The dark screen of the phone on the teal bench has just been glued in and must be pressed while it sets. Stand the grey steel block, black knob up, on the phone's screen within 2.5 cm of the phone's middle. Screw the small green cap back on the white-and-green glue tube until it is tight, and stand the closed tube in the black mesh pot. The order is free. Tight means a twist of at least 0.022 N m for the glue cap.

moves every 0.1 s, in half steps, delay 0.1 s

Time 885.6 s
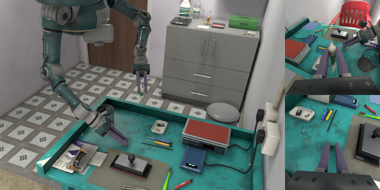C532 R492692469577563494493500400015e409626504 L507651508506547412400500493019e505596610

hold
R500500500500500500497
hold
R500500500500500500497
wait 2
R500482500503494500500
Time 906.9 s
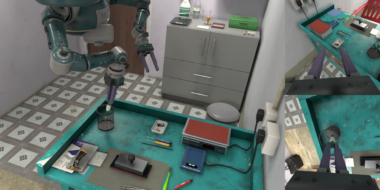C532 R470662500482598507579519441011e433598470 L520642545533557425409500459042e504581639

R501530498
R500518500
R501508498
hold
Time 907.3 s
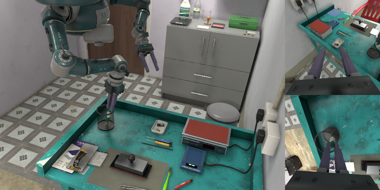C532 R470670500482598507579518441011e432601471 L520642545533557425409500459042e504581639

hold
hold
R499502502500500500514
hold
hold
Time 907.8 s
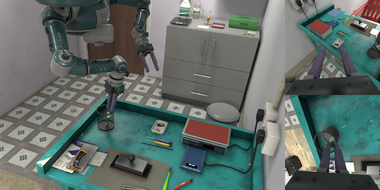C532 R471670500482598507579518441011e432601472 L520642545533557425409500459042e504581639

R500500500
hold
hold
R500494500
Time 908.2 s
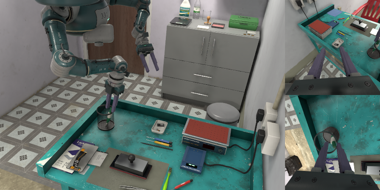C532 R470670500482598507579518441025e432601472 L520642545533557425409500459042e504581639

R500478500
R497460497501500496536
R488450495506500487500
R478452489511500478500
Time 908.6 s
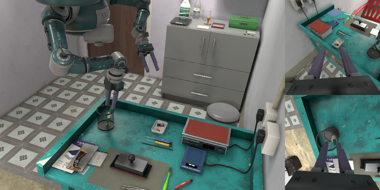C532 R470665500485599507579517441025e432599470 L520642545533557425409500459042e504581639

R469464487516500469500
R467476486518500466500
R467480486518500466500
R469478487515500466500
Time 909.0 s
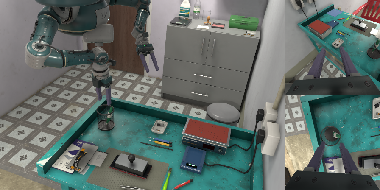C532 R464658497506598518582505442048e414589463 L520642545533557425409500459042e504581639

R467478486517500464500
R469478487517500467500
R476480488515500473500
R486486491510500479500
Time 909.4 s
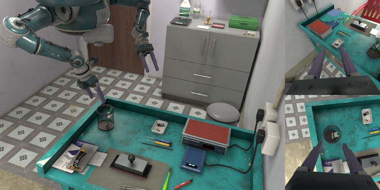C532 R458653494528592528582493443061e398570462 L520642545533557425409500459042e504581639

R494492495
hold
R500500500
hold
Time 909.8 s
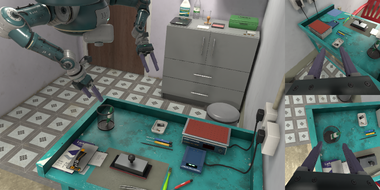C532 R456652494534589531581489442061e395562463 L520642545533557425409500459042e504581639

hold
hold
hold
hold
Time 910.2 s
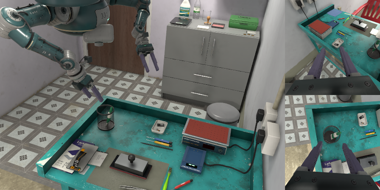C532 R456652493534589531581489442061e395563463 L520642545533557425409500459042e504581639

hold
hold
hold
hold
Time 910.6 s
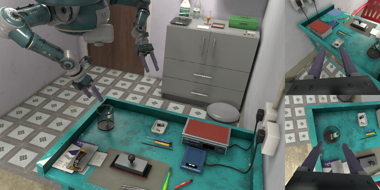C532 R456652493534589531581489442061e395563463 L520642545533557425409500459042e504581639

done
